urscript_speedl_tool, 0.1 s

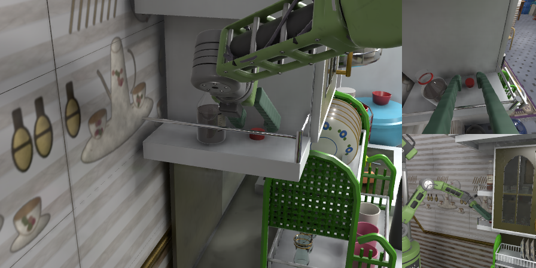R 108 383 966, 27 59 77, 94 0 -33, 46. Camera 432, 0 39 92, 100 1 0

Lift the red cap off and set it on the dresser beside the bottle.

speedl(in_tool([-0.005, 0.003, -0.233, 0.00, 0.00, 0.00]), a=5)
rq_move(155)
